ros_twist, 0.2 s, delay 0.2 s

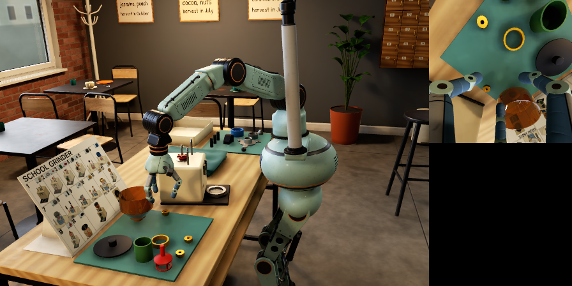R 327 591 144, 4 1 -100, 96 29 5, 70, tips 0 -43 145, 37 22 145, -37 22 146. Base. Camera -233 1675 738, 30 -90 -33, -95 -31 -3

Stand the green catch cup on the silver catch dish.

twist: {linear: {x: -0.002, y: 0.000, z: -0.001}, angular: {x: 0.00, y: 0.00, z: 0.00}}
gripper: {position: 0.069}
thumb: {thumb_x: 0.000, thumb_y: 0.000, thumb_z: 0.000}
index: {index_x: 0.000, index_y: 0.000, index_z: 0.000}
middle: {middle_x: 0.000, middle_y: 0.000, middle_z: 0.000}
cmd_vel: {linear: {x: -0.009, y: 0.130}, angular: {z: 0.00}}
